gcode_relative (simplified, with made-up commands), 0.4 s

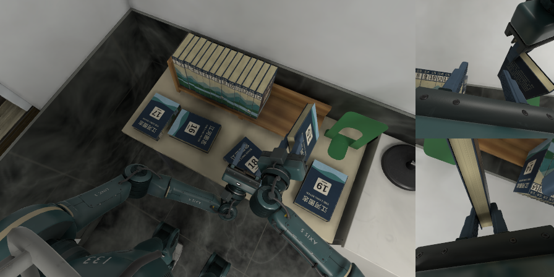R 578 -157 1060, 97 -1 -26, -13 85 -52, 23. L 517 -76 996, 83 0 56, 4 -100 -5, 62. Base. Camera 263 -112 1695, 30 24 -92, 50 -87 -7

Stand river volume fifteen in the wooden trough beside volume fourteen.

T1 G91 G1 X23.9 Y52.0 Z42.8 A21.9 B7.9 C-4.4 S0.8
T2 G91 G1 X-0.1 Y-0.3 Z0.3
